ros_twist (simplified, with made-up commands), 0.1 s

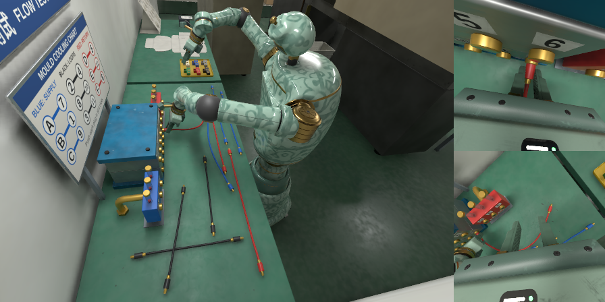R 524 -303 297, 45 -13 -88, -28 -96 0, 34. L 594 -21 63, 43 7 -90, 17 -99 0, 17. Base. Camera 377 775 790, -8 -67 -74, -100 2 9

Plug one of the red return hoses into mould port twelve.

right_twist: {linear: {x: 0.000, y: 0.000, z: 0.000}, angular: {x: 0.00, y: 0.00, z: 0.00}}
right_gripper: {position: 0.034}
left_twist: {linear: {x: -0.014, y: -0.004, z: 0.000}, angular: {x: 0.00, y: 0.00, z: 0.00}}
left_gripper: {position: 0.000}
cmd_vel: {linear: {x: 0.000, y: 0.000}, angular: {z: 0.00}}
